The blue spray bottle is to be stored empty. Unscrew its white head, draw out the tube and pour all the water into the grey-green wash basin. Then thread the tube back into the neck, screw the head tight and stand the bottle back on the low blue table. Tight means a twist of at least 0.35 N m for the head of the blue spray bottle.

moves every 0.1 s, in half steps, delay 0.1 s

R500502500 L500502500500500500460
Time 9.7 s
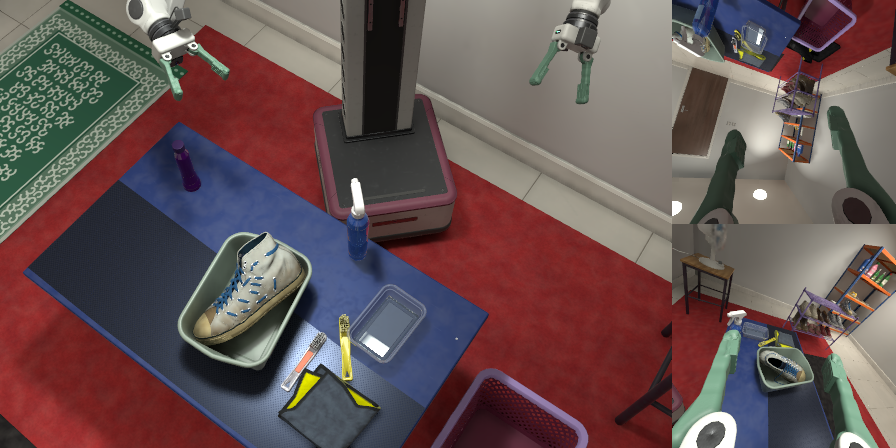C560 R424781496559523423425481436100e424731573 L605782488468550419590542491100e613744591

R507500497 L497494497498504496500
R519498492502500499500 L493484494494512490500
R539496484503498497500 L486466486487522479500
R557490477502496495500 L477446481481534469500
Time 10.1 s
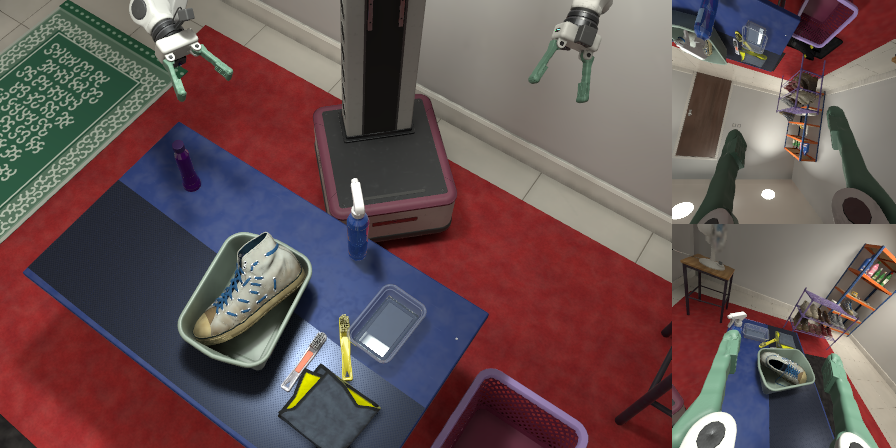C560 R428780494560524424425482436100e424731574 L603777487466549420592533480093e615743590

R576486469502496495500 L470426473474544459500
R589484464504496494500 L464412469469552450500
R596482461506496493500 L461408468468556448500
R598480460506496493500 L460406466467558446500
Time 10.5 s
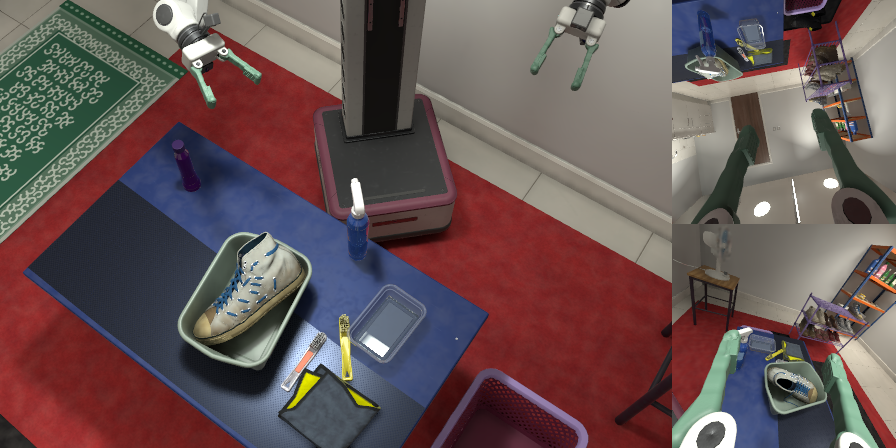C560 R447776486563523426427488433100e428734576 L595758481453546425582492443060e627738581

R598480460506496493500 L460406466467558446500
R598482460503494492500 L461406468469558446500
R598482460503494492500 L461406468467558446500
R598482460506494493500 L461408468468558448500
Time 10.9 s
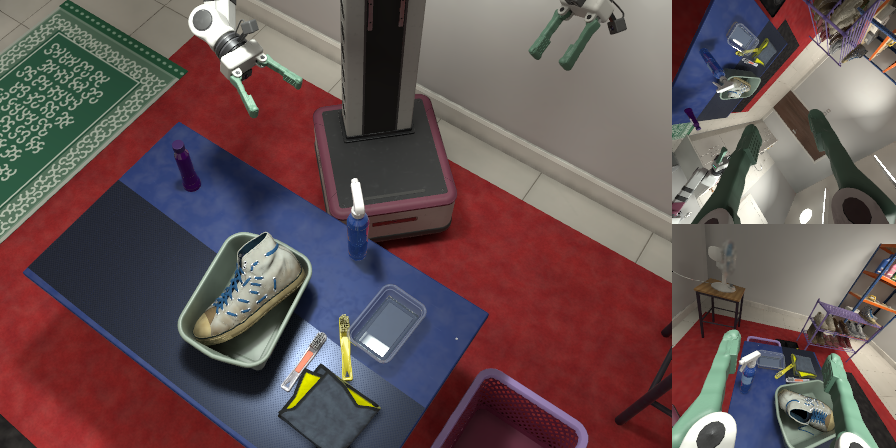C560 R469771477567521429428494431100e436742573 L586737474442552437538448423060e637730560

R591484463506494493500 L461408468468558448500
R580486468504496494500 L463408468467558446500
R561490475505496496500 L463410468468556448500
R541494483503496497500 L466412469471554449500
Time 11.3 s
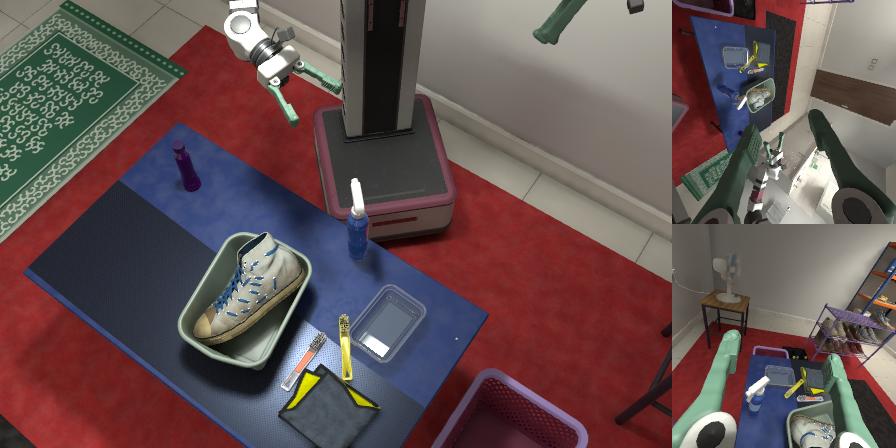C560 R487767470569521431430499429100e445750567 L578716466440562449478427436060e636722531

R520498492 L469424476474546457500
L475442482480534467500
R501502502 L485462489486522477500
L493480494493512488500
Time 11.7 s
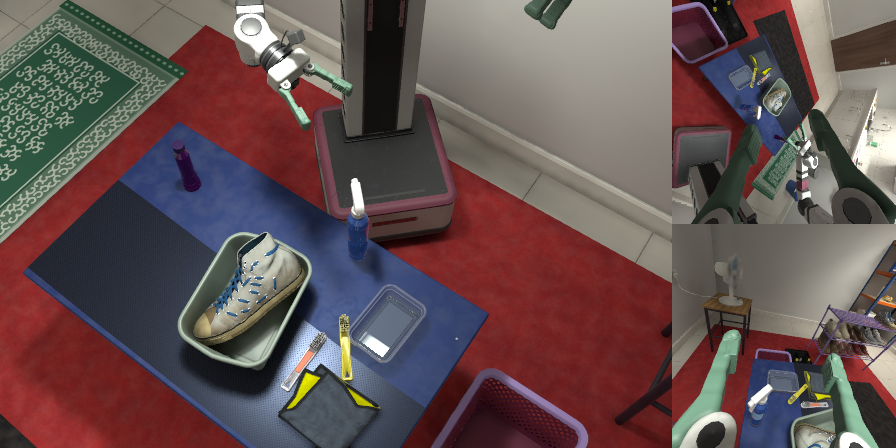C560 R489767469570521432430500428100e446751565 L573703462445570455443429458060e628713511

L499494498496506495500
hold
hold
hold
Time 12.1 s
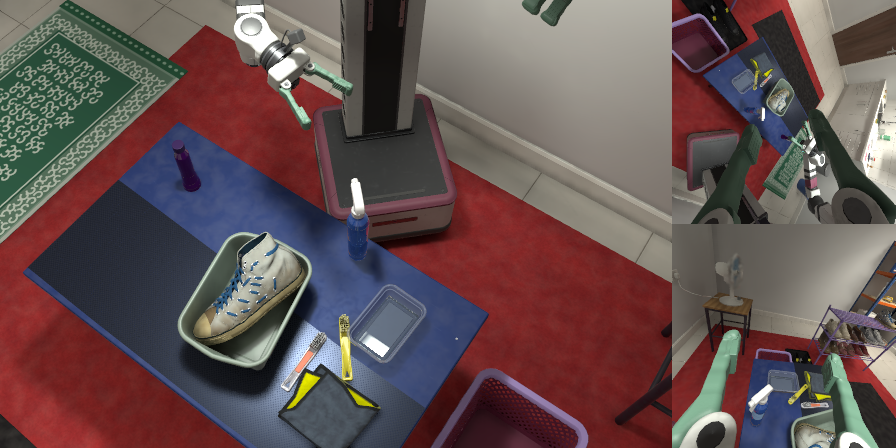C560 R490767469570521432430500428100e446751565 L573701462445571456441430461060e627712510

hold
hold
hold
R500504500 L500504500
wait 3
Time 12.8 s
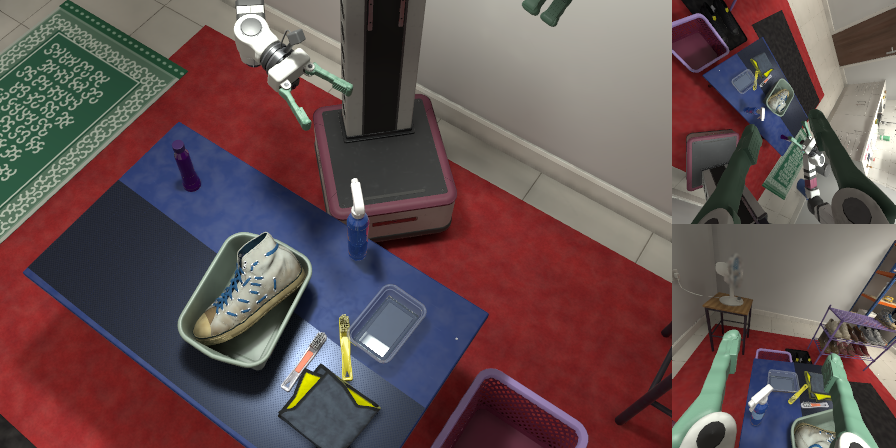C560 R490767469570521432430500428100e446751565 L573702462445571456441430461060e627712510

R501504502 L500504500
R501510502e497506499 L500508500e499504498
R500516500e496514500 L500516500e499512498
R500522500e495520498 L500522500e499518498
R500528500e496526500 L500528500e499524498
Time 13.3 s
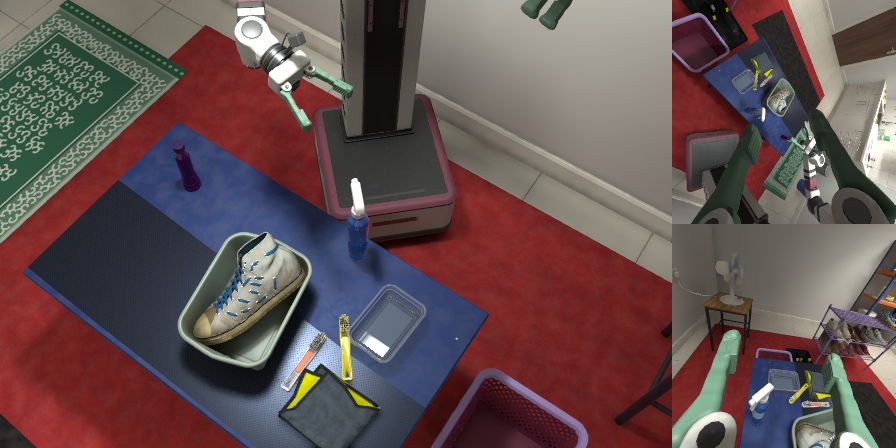C560 R490770469570521432430500428100e447754565 L573705462445571456441429461060e627715510

R500536500e496532500 L500534500e499530498
R500542500e497538499 L500540500e499536498
R500548500e499540498 L500546500e500542500
R500552500e502542499 L500554500e499546503
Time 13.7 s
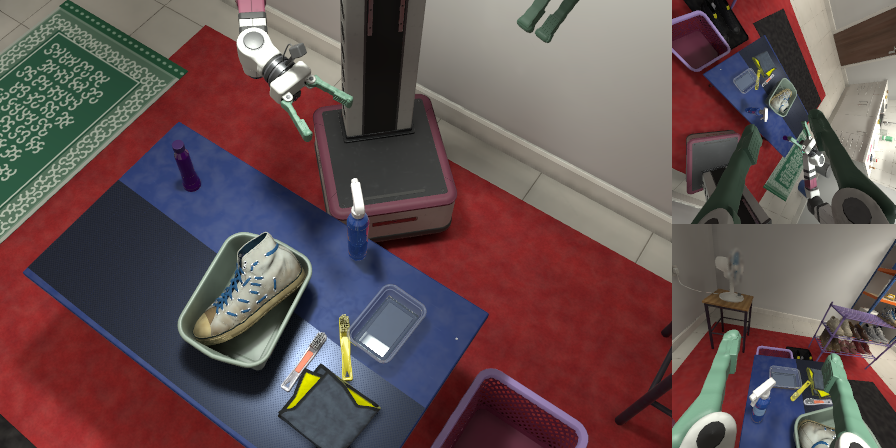C560 R490779469570521432431500428100e447762565 L573713462445571456441429461060e627724510

R500552500e502542499 L500552500e499546503
R500548500e499540498 L500548500e500542500
R500542500e496538500 L500544500e500538500
R498542501e496538500 L500542500e501536497
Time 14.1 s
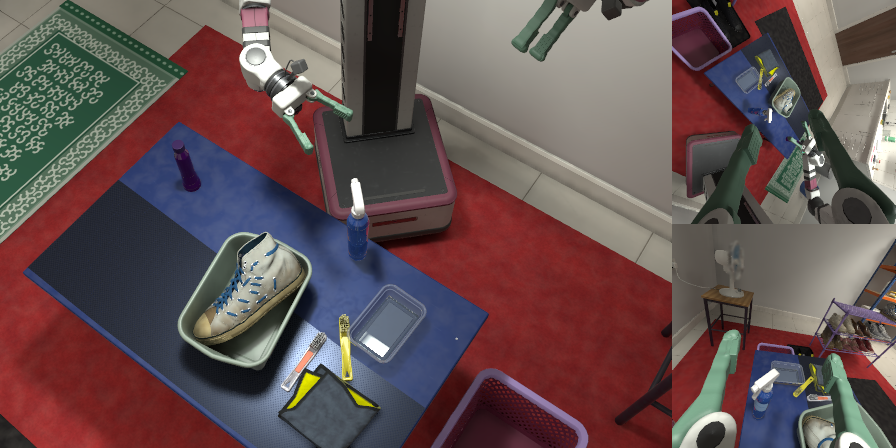C560 R490789469570521432431500428100e448772565 L573724461445571456441429461060e627734511

R498542501e496538500 L501540502e501536497
R500544500e497540499 L501542502e501536497
R500542500e496540500 L500540500e499536498
R500542500e496540500 L500542500e499538498
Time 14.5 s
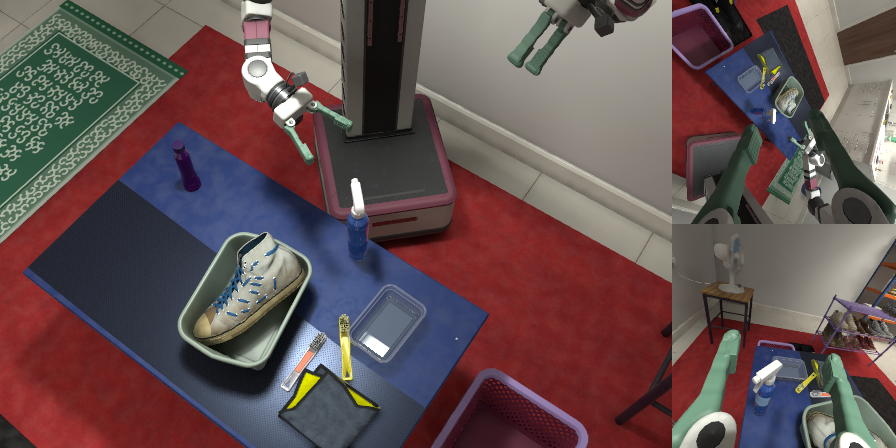C560 R490798469570521432431500428100e447781565 L573733462445571456441429461060e627743511

R500544500e497540499 L500544500e499540498
R500544500e497540499 L500544500e499538498
R500544500e497540499 L500544500e499540498
R500542500e496540500 L500542500e499538498
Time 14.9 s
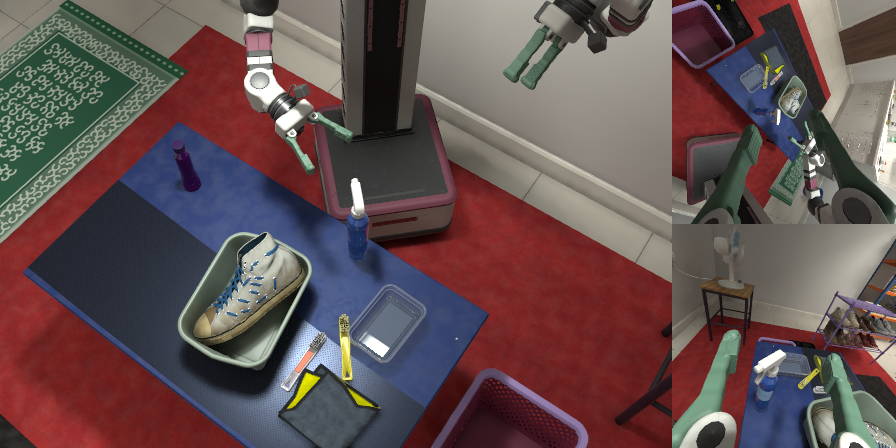C560 R490808469570521432431500428100e447790565 L573742462445571456441429461060e627752511

R500544500e497540499 L500544500e499540498
R500544500e497540499 L500544500e499538498
R500542500e496540500 L500542500e499538498
R500544500e496540500 L500544500e499538498
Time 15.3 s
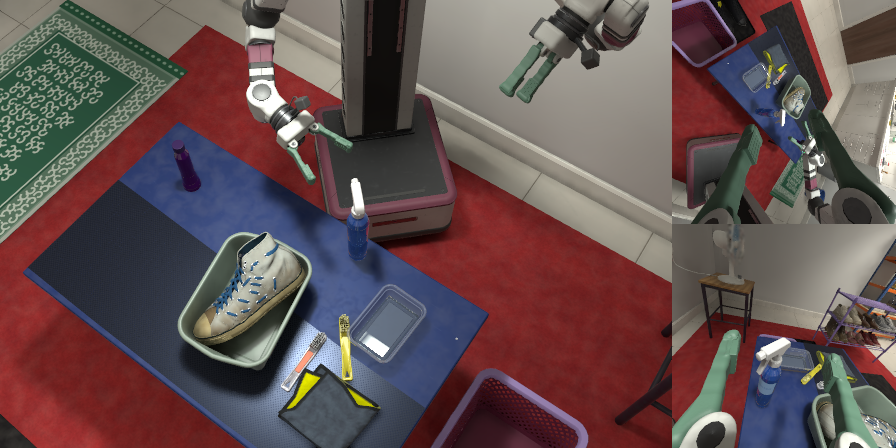C560 R490817469570521432430500428100e447799565 L573752462445571456441429461060e627762511

R500542500e496540500 L500542500e499538498
R500544500e498540501 L500544500e499538498
R500542500e496538502 L500542500e499536498
R501544502e498538501 L500544500e500538500
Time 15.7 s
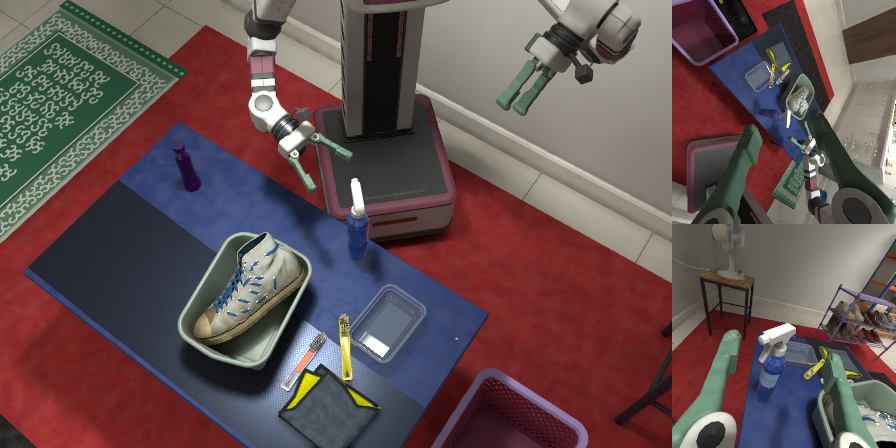C560 R490826469570521432430500428100e447809565 L573761461445571456441430461060e627771511

R500542500e496538500 L500540500e499536498
R498542501e496538500 L501542502e501536497
R500542500e496540500 L501542502e500538500
R500544500e497540499 L500542500e499538498
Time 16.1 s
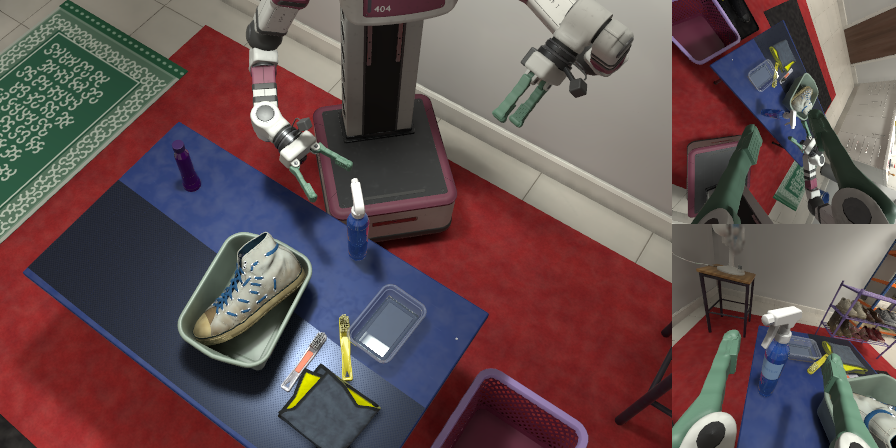C560 R490835469570521432431500428100e447818565 L573770462445571456441429461060e627780511

R500542500e497540499 L500542500e498536496
R500542500e497540499 L500544500e499538498
R500544500e497540499 L500544500e499538498
R500544500e497540499 L500542500e499538498
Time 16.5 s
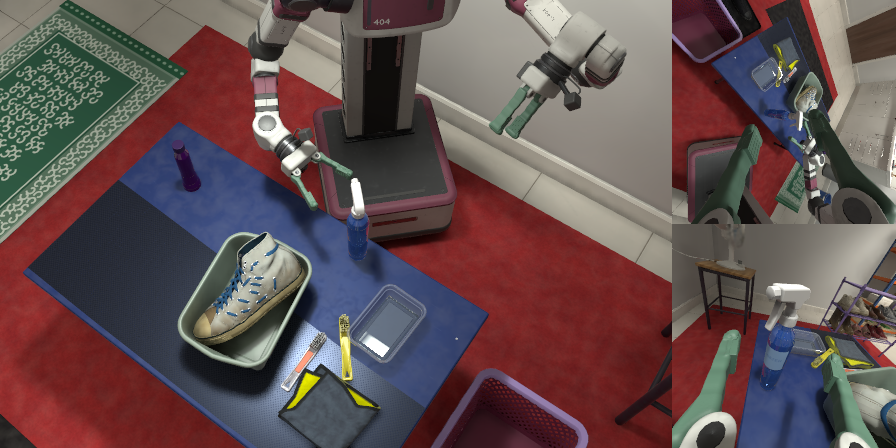C560 R490844469570521432430500428100e447827565 L573779462445571456441430461060e627789511

R500542500e496540500 L500542500e499538498
R500542500e496540500 L500542500e499538498
R500544500e497540499 L500544500e499538498
R500542500e496538500 L500542500e499538498
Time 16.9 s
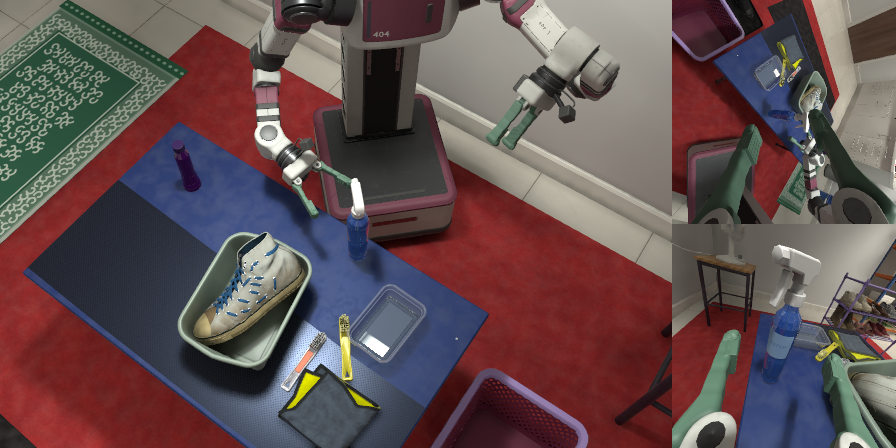C560 R490854469570521432430500428100e447836565 L573788462445571456441429461060e627798511

R500536500e494538500 L500536500e500532496
R498530501e492534501 L500528500e500526494
R499524503e494524500 L500522500e500518496
R501516502e496512500 L498516501e499510498
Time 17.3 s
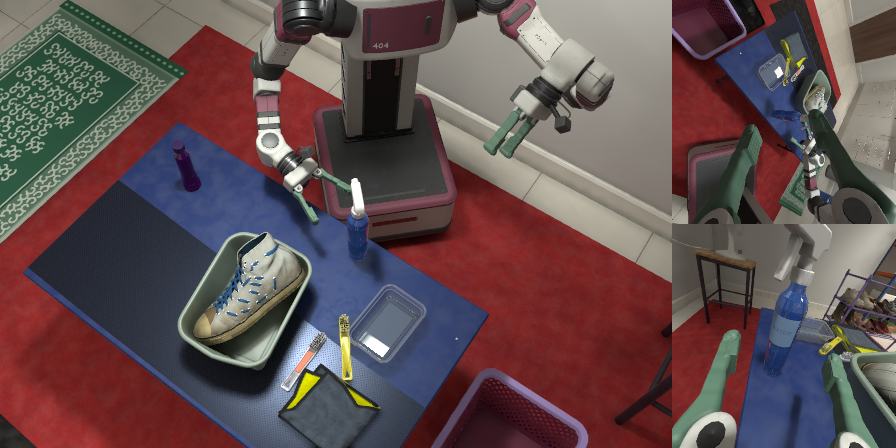C560 R489860469570521432430500428100e446844565 L573794461445571456441430461060e627805510

hold
hold
R509510490
R520516479
